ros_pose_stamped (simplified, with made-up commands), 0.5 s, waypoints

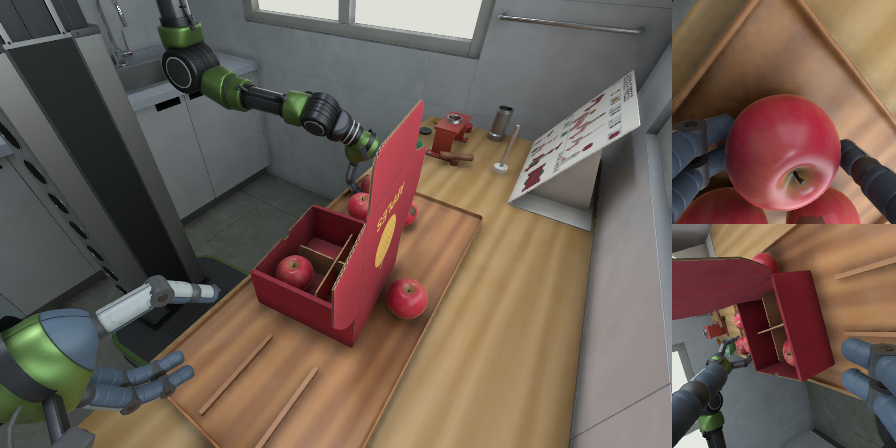R 574 -267 221, 24 77 -59, -17 -56 -81, 79, tips 0 -49 146, 12 47 147, -12 47 146. L 554 313 40, 34 7 -94, 80 50 32, 66, tips 0 42 145, 12 -41 147, -12 -41 147. Base. Camera 787 -343 528, -35 66 -67, 88 47 1
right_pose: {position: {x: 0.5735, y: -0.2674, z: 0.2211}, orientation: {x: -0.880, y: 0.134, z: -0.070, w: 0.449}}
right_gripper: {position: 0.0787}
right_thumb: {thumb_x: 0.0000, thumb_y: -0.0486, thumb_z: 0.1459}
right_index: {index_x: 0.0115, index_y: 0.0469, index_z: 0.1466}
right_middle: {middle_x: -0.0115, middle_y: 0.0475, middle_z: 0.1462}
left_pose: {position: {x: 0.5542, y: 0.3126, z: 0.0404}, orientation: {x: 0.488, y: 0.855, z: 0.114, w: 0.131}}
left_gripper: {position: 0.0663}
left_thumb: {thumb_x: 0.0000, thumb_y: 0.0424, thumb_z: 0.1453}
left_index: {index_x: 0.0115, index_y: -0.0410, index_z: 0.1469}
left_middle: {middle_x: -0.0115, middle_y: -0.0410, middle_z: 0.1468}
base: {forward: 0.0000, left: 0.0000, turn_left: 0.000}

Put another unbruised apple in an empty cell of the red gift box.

right_pose: {position: {x: 0.5735, y: -0.2672, z: 0.2212}, orientation: {x: -0.881, y: 0.133, z: -0.069, w: 0.449}}
right_gripper: {position: 0.0784}
right_thumb: {thumb_x: 0.0000, thumb_y: -0.0485, thumb_z: 0.1460}
right_index: {index_x: 0.0115, index_y: 0.0475, index_z: 0.1462}
left_pose: {position: {x: 0.5439, y: 0.3043, z: 0.0778}, orientation: {x: 0.486, y: 0.857, z: 0.114, w: 0.130}}
left_gripper: {position: 0.0480}
left_thumb: {thumb_x: 0.0000, thumb_y: 0.0244, thumb_z: 0.1423}
left_index: {index_x: 0.0115, index_y: -0.0264, index_z: 0.1448}
left_middle: {middle_x: -0.0115, middle_y: -0.0266, middle_z: 0.1447}
